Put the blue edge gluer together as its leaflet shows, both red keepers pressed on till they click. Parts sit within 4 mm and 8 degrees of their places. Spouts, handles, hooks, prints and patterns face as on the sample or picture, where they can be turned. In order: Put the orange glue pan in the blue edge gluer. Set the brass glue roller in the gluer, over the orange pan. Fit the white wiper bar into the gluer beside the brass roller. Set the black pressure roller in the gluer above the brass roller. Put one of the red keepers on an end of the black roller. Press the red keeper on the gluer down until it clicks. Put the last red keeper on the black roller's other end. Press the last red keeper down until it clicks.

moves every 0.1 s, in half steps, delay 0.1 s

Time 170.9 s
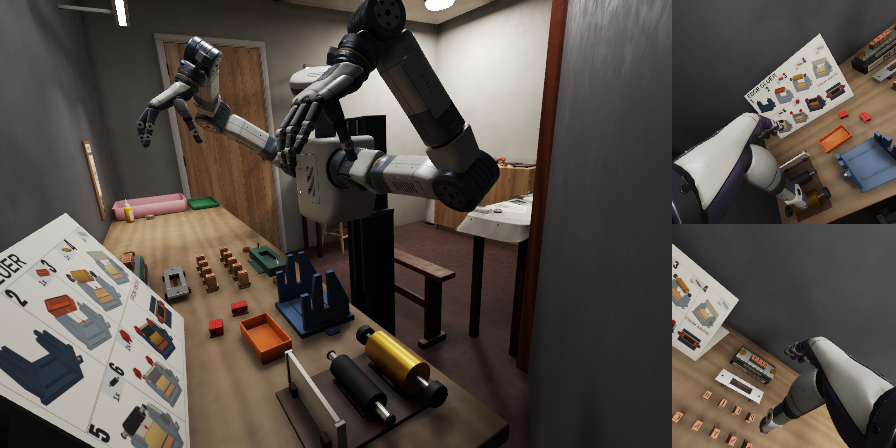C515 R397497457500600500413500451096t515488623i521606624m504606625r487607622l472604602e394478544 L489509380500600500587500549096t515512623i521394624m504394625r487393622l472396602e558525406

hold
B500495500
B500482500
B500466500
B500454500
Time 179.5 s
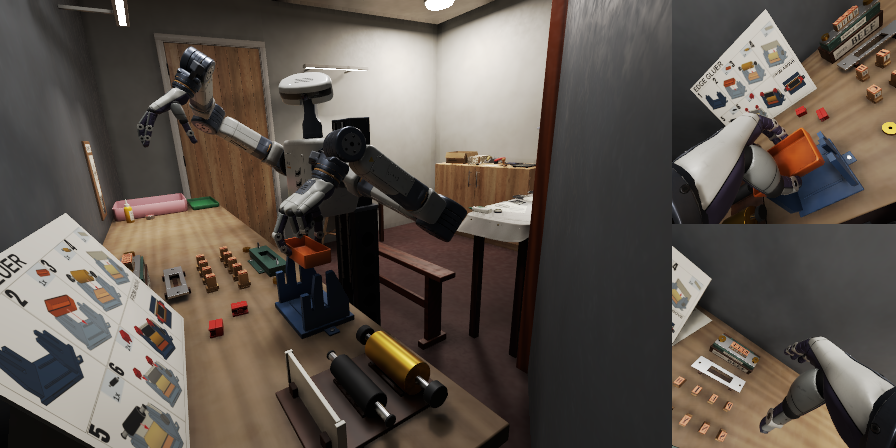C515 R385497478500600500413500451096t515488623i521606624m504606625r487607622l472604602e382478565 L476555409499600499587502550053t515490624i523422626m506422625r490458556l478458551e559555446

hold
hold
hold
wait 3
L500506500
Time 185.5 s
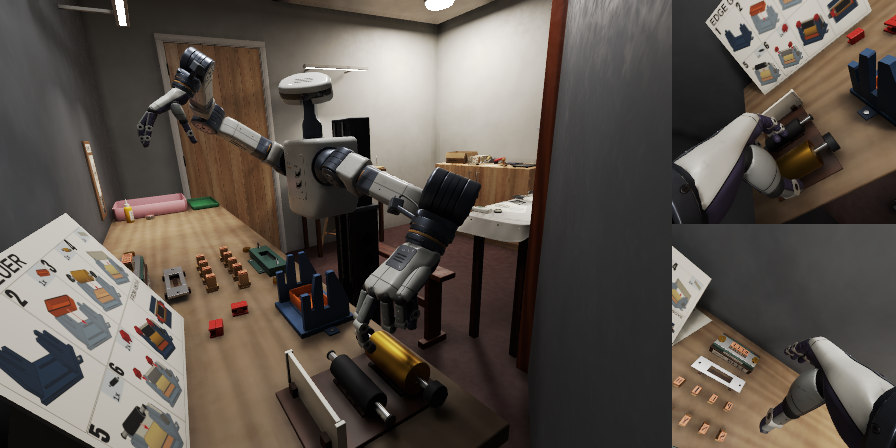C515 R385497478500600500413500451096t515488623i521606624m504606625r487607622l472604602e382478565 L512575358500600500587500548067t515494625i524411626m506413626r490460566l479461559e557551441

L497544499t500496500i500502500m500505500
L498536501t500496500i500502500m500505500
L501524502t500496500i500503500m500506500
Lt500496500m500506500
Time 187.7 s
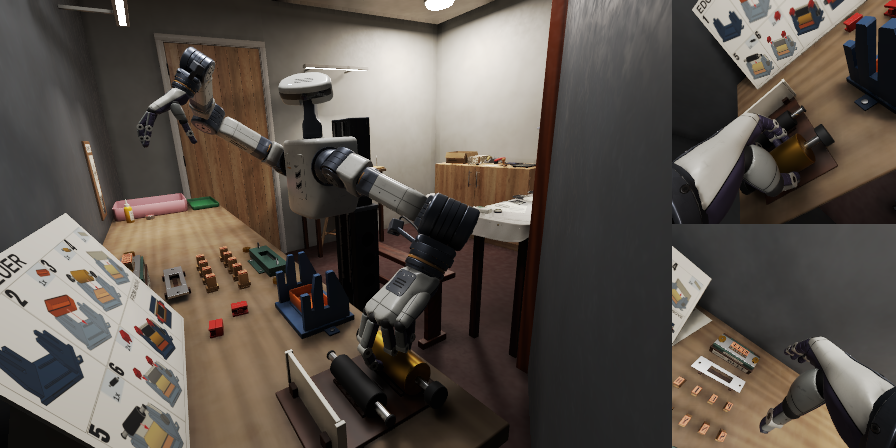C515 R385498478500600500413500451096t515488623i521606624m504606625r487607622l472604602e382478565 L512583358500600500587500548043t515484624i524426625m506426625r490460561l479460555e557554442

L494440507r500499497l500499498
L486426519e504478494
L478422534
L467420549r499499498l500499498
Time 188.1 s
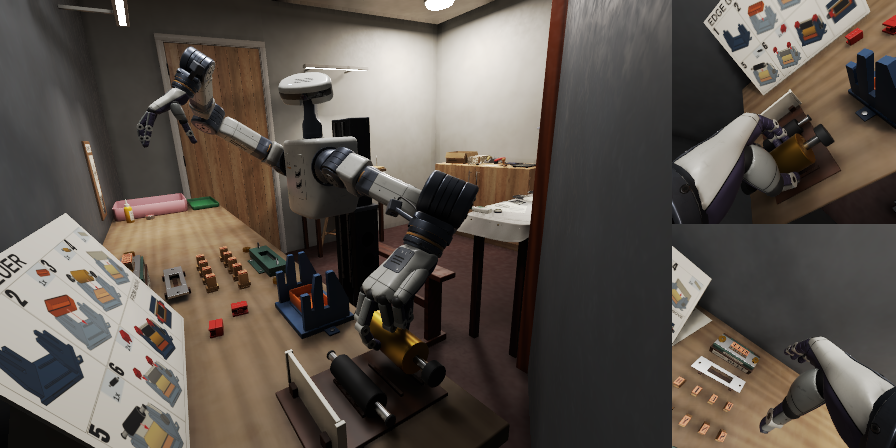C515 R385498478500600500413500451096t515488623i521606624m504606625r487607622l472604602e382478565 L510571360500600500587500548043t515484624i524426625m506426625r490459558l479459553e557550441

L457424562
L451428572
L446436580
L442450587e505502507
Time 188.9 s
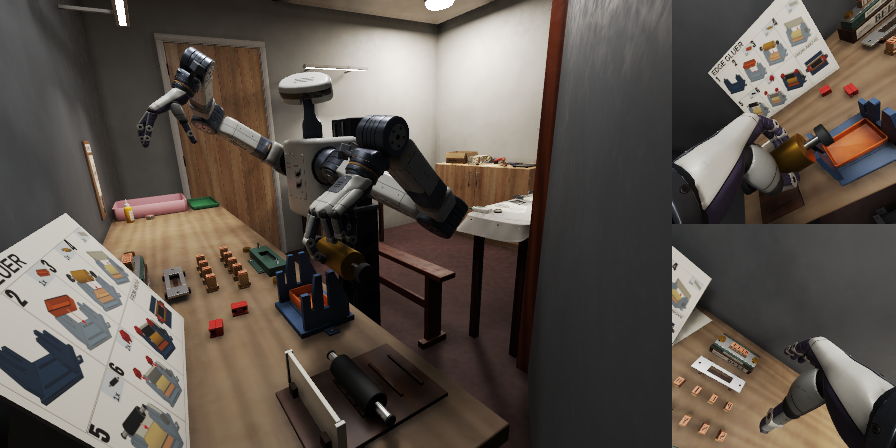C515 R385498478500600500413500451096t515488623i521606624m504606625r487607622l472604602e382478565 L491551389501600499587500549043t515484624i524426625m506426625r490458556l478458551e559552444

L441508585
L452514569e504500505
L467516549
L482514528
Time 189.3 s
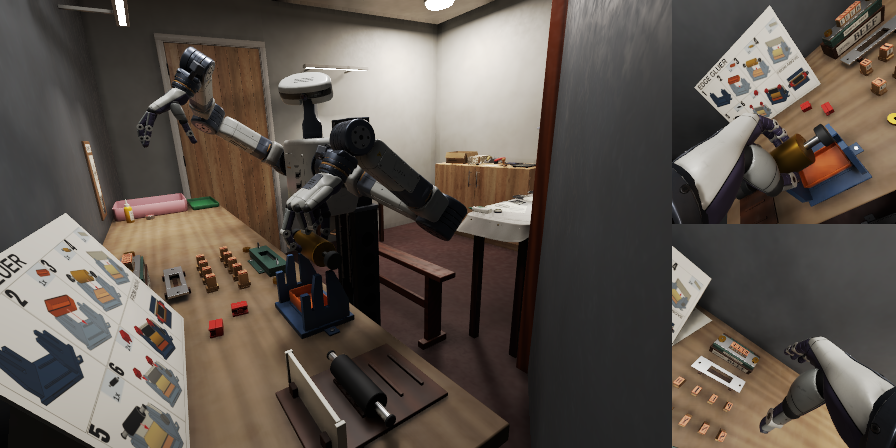C515 R385497478500600500413500451096t515488623i521606624m504606625r487607622l472604602e382478565 L478553407501600499587500549043t515484624i524426625m506426625r490458556l478458551e560553445

L492508512500500500500
hold
hold
hold
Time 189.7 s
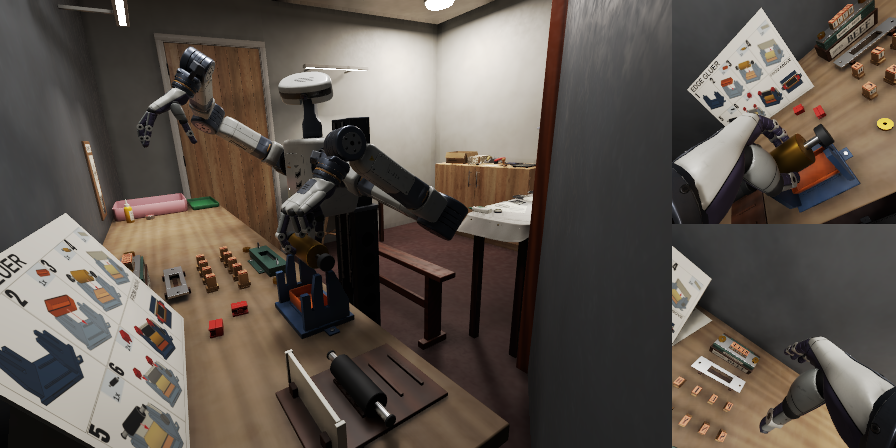C515 R385498478500600500413500451096t515488623i521606624m504606625r487607622l472604602e382478565 L476555410501600499587500549043t515484624i524426625m506426625r490458556l478458551e560553445

hold
Lt504464489r500499500
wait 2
L498504501495500498500
L498512501492500497500
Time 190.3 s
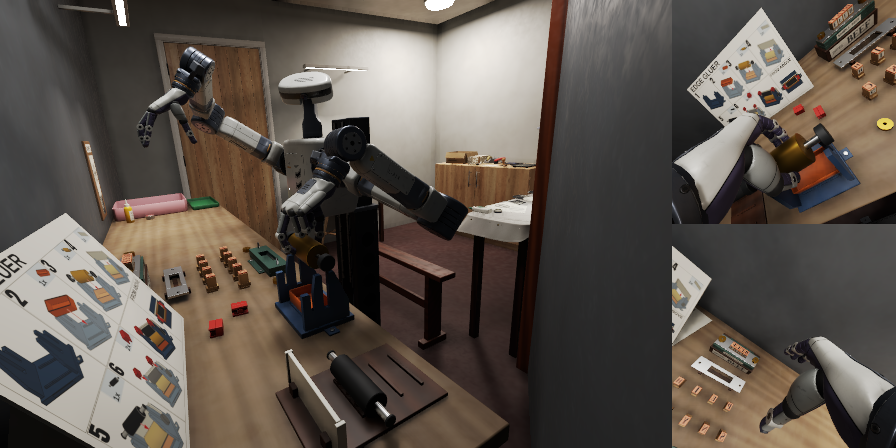C515 R385498478500600500413500451096t515488623i521606624m504606625r487607622l472604602e382478565 L476555410501600499587500549043t515484624i524426625m506426625r490458556l478458551e560553446

L499524503494500496500
L501532502
L501548502
L500558500
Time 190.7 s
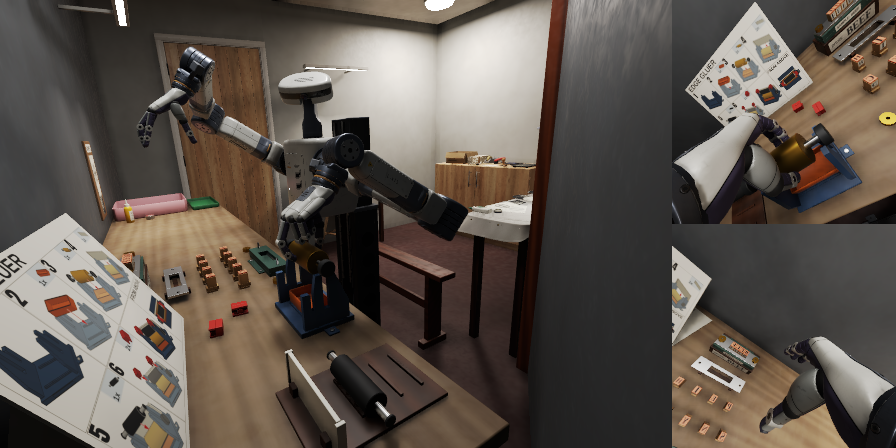C515 R385498478500600500413500451096t515488623i521606624m504606625r487607622l472604602e382478565 L476559410503600496587500549043t516484624i524426625m506426625r490458556l478458551e561555448

L500566500
L500566500e516516532
L501554502e513510525
L500538500e510508518
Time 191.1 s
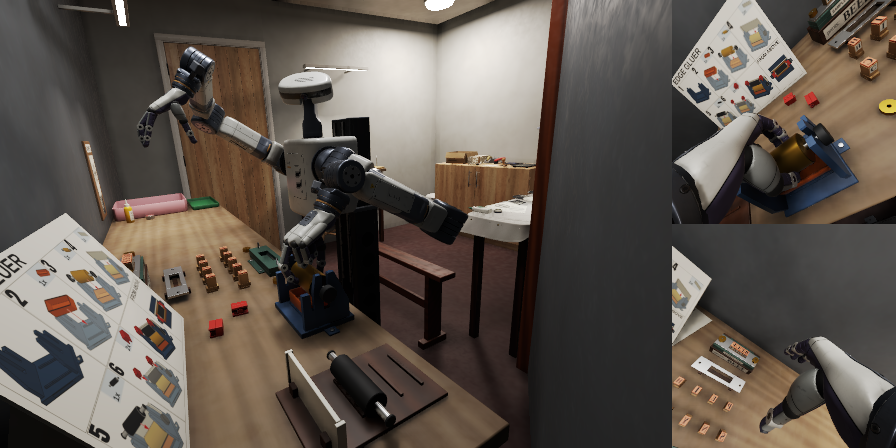C515 R385498478500600500413500451096t515488623i521606624m504606625r487607622l472604602e382478565 L476574410503600496587500549043t516484624i524426625m506426625r490458556l478458551e564560455

L498522501
L498510501
hold
hold
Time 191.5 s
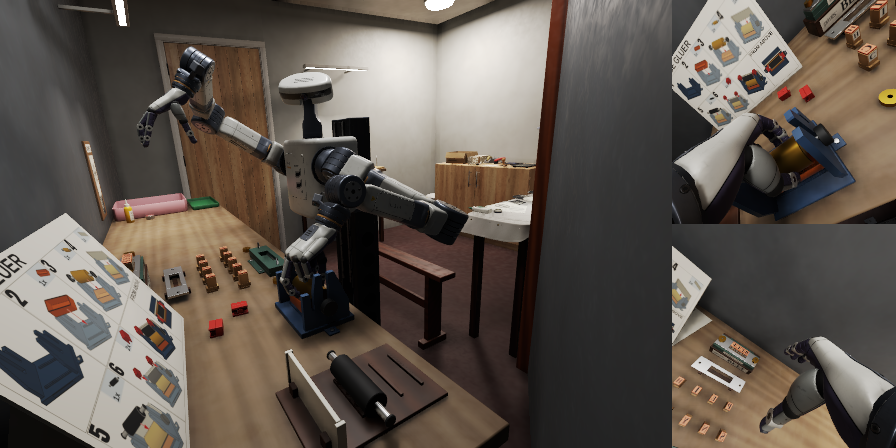C515 R385497478500600500413500451096t515488623i521606624m504606625r487607622l472604602e382478565 L476578410502600496587500549043t515484624i524426625m506426625r490458556l478458551e565560456

L500500500
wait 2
Lt501481497i499510499m500509498
L500498500t500501500i500501500m500501500
L500496500t500502500i500498500m500498500
Lt500504500i500496500m500496500
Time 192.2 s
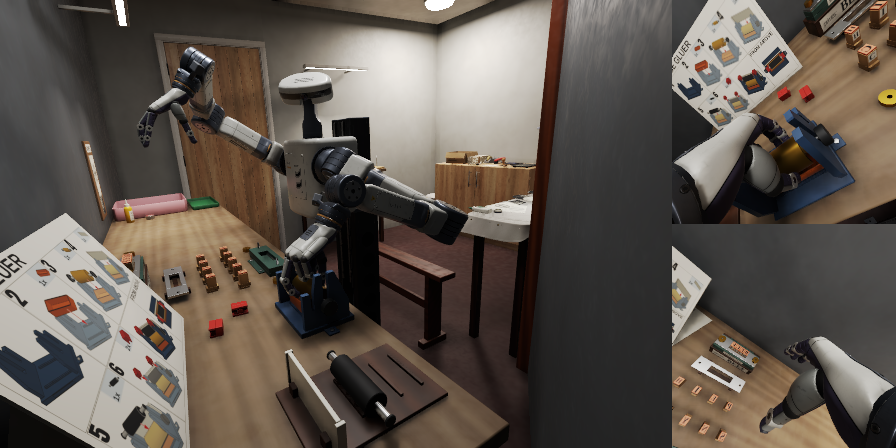C515 R385498478500600500413500451096t515488623i521606624m504606625r487607622l472604602e382478565 L476578410503600496587500549046t515487625i524425626m506425625r490458556l478458551e565560456

Lt500508500i500489500m500490500r500501502l500501501
Lt500517499i500482500m500481500r500503503l501503503
Lt500512500m500485500r500502506l501502505
Lt500506500r500501504
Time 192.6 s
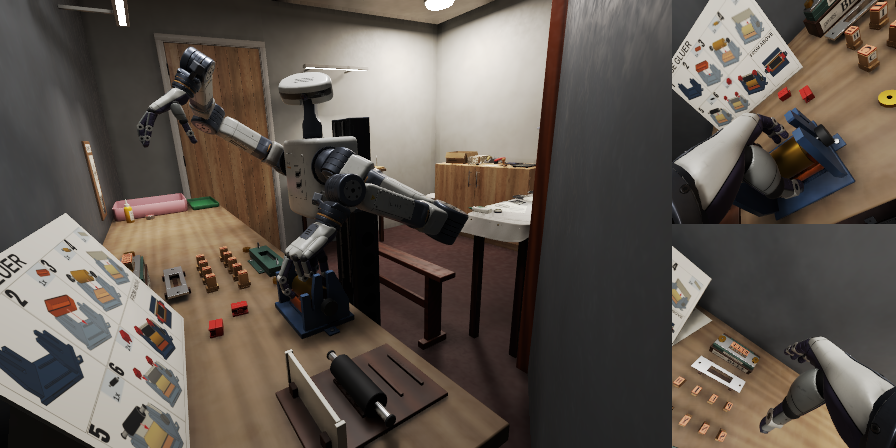C515 R385497478500600500413500451096t515488623i521606624m504606625r487607622l472604602e382478565 L476578410503600496587500549078t515501624i524408626m506408625r490460560l479461554e565560456

L500498500t500487500i500511500m500512500r500500506l500500506
L500494500t500488500i500512500m500512500
L500476500t500489500i500511500m500512500
L500454500t500489500i500511500m500512500
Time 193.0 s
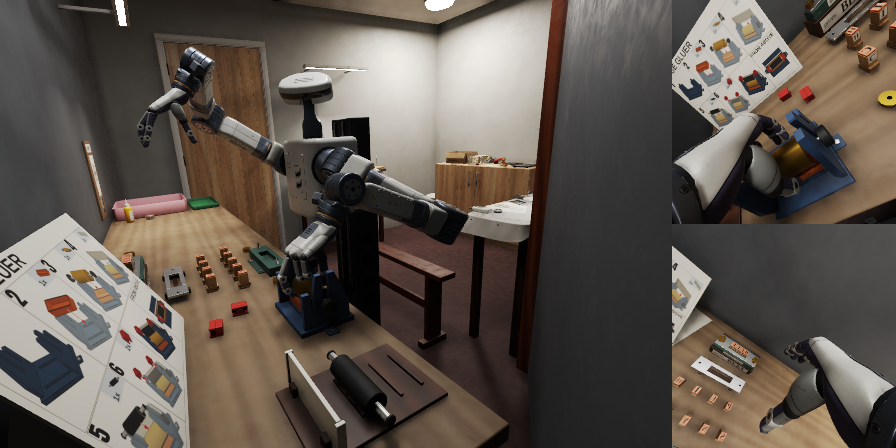C515 R385497478500600500413500451096t515488623i521606624m504606625r487607622l472604602e382478565 L476577410503600496587500549058t515491624i524417626m506417625r490460565l478461559e565560456

L500432496t500490500i500512500m500512500
L501418487t500491500i500511500m500507500
L502422469501500502500t500491500m500505500
L504440444t500494499i499505499m500505499l501500499
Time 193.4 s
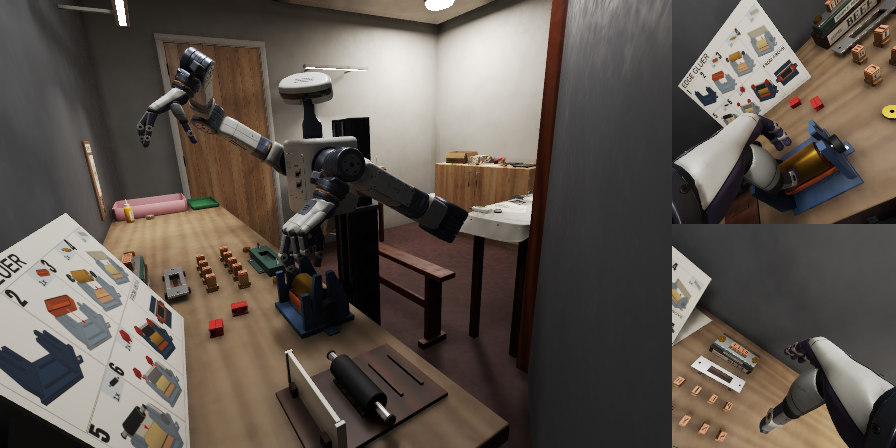C515 R385497478500600500413500451096t515488623i521606624m504606625r487607622l472604602e382478565 L476563408502600495587500549034t515480625i524431626m506429626r490460566l478461560e562557450

L507462416501500502500t500497500i500501500m500502500l501500500e484466463
L509484396502500504500t500492498i499505499m500505499l500500499e483466466
L509502387500500504500t501481495i499509498m500509497r500500497l500500498e483472470
L510514382500500504500t500501500i500498500m500499500r500500501l500500501e481474471
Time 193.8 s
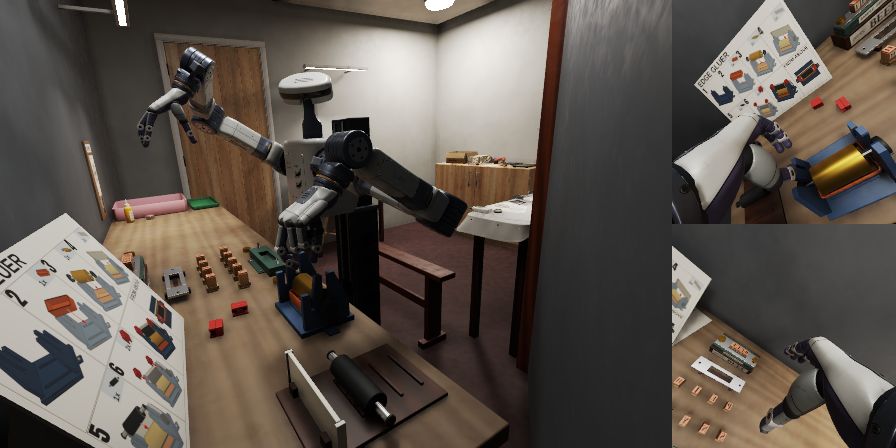C515 R385498478500600500413500451096t515488623i521606624m504606625r487607622l472604602e382478565 L478556391500600497587501549021t515471623i523436625m506435625r490460565l479461559e558550442

L509522385r500500501l500500501e481470471
L509530385497500503500
L509534387498500505500
L509536387
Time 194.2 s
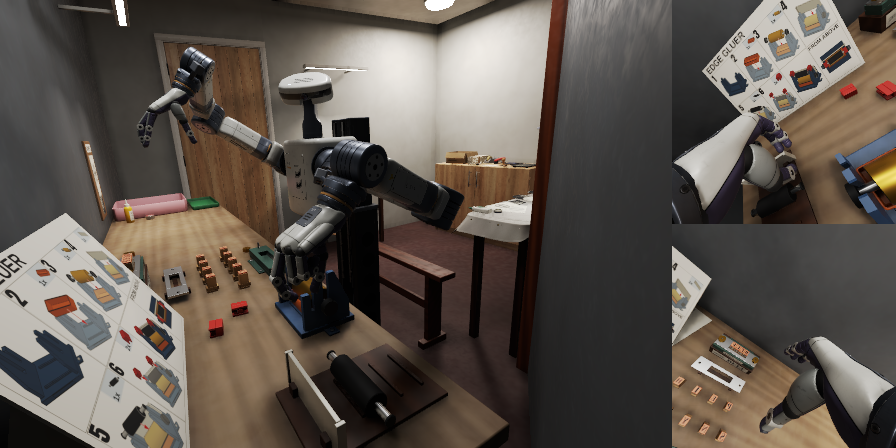C515 R385498478500600500413500451096t515488623i521606624m504606625r487607622l472604602e382478565 L479562364497600497588504548026t515474624i523432625m506433625r490460566l478461560e552542434

L507534392499500503500
L507530401499500503500
L506522423497500503500
L504516450
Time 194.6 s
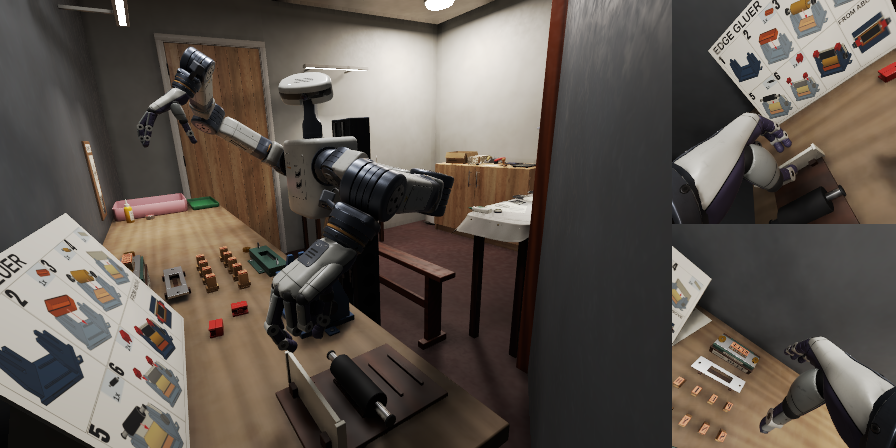C515 R385498478500600500413500451096t515488623i521606624m504606625r487607622l472604602e382478565 L481567346495600498588506548027t515475624i523432625m506432625r490460566l478461560e545534428

L503510472
hold
hold
L500500500
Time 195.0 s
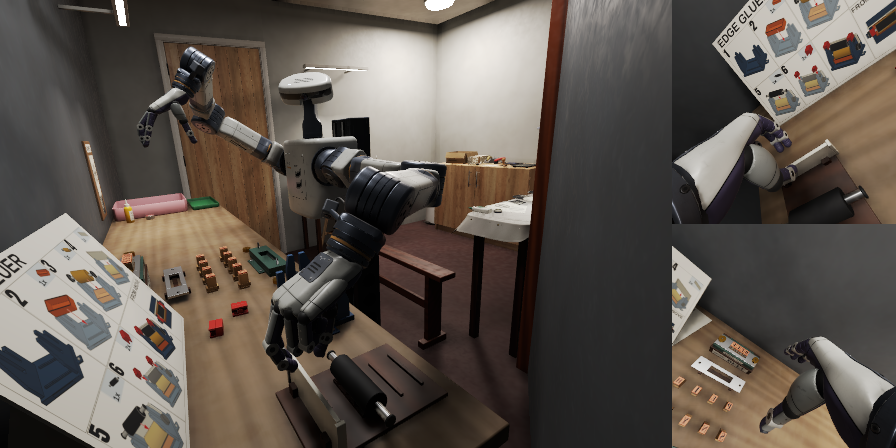C515 R385497478500600500413500451096t515488623i521606624m504606625r487607622l472604602e382478565 L481569341494600496587507548027t515475624i523432625m506432625r490460566l478461560e541529425

hold
L500502500t500496500i500504500m500504500
L500516500500498500500
L500532500t500496500i500505500m500505500
L500544500t500497500i500505500m500505500
L500546500t500497500i500505500m500505500
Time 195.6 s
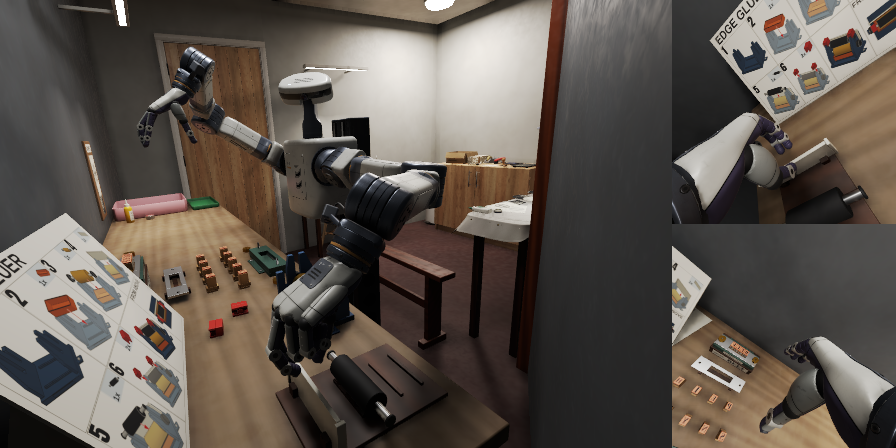C515 R385497478500600500413500451096t515488623i521606624m504606625r487607622l472604602e382478565 L481572341494600496587507549019t515471624i523436625m506437625r490460566l478461560e542529425

L501536502t500497500i500505500m500505500
L501522502t500497500i500505500m500505500
L500510500t499497500i500505500m500505500
Lt499497500i500505500m500505500
